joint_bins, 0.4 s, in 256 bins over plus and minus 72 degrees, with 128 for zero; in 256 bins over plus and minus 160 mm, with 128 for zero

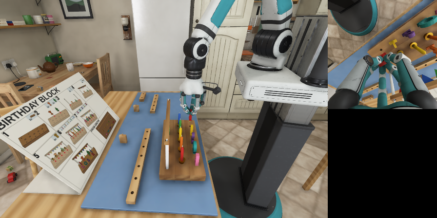R joints -39 16 131 0 32 26, 361 247 128, 0 0 -100, 98 22 0, 9, tips 0 -11 148, 16 -4 147, 7 10 147, -8 11 146, -16 -5 147. Torso joints 766. Base. Camera 311 825 473, 25 -83 -51, -96 -27 -2

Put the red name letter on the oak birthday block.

128 132 129 128 123 128 0 128 129 127 129 128 129 129 128 128 126 127 129 128 128 128 128 128 128 128
